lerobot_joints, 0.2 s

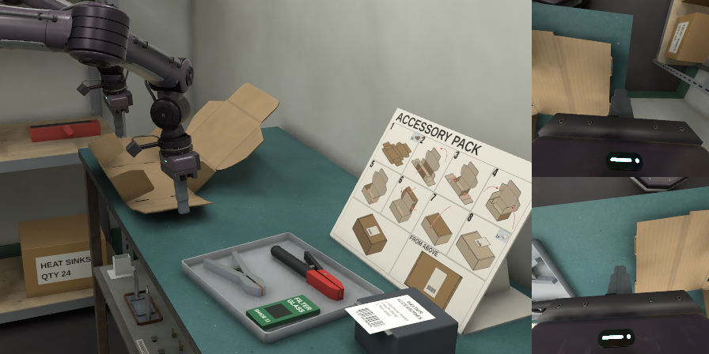R joints 91 32 -115 92 -67 -7 142, 501 -174 53, 8 -9 -99, -13 99 -10, 0. L joints 88 76 -113 97 -63 -11 117, 425 449 43, 7 11 -99, -12 99 10, 0. Torso joints 781. Base. Camera 268 -1602 660, 26 90 -35, 96 -27 1
{"right_j1.pos": 90.5, "right_j2.pos": 32.1, "right_j3.pos": -114.8, "right_j4.pos": 92.0, "right_j5.pos": -67.4, "right_j6.pos": -7.3, "right_j7.pos": 142.0, "right_grip.pos": 0, "left_j1.pos": 87.6, "left_j2.pos": 75.6, "left_j3.pos": -113.3, "left_j4.pos": 97.1, "left_j5.pos": -62.9, "left_j6.pos": -10.8, "left_j7.pos": 117.4, "left_grip.pos": 0, "t1.pos": 781.2, "forward.pos": 0.0, "left.pos": 0.0, "turn_left.pos": 0.0}

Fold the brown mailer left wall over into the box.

{"right_j1.pos": 87.4, "right_j2.pos": 31.2, "right_j3.pos": -115.3, "right_j4.pos": 90.1, "right_j5.pos": -64.8, "right_j6.pos": -9.4, "right_j7.pos": 141.8, "right_grip.pos": 0, "left_j1.pos": 85.5, "left_j2.pos": 74.3, "left_j3.pos": -113.8, "left_j4.pos": 95.9, "left_j5.pos": -60.5, "left_j6.pos": -11.2, "left_j7.pos": 117.3, "left_grip.pos": 0, "t1.pos": 781.4, "forward.pos": -0.1, "left.pos": 0.0, "turn_left.pos": 0.0}
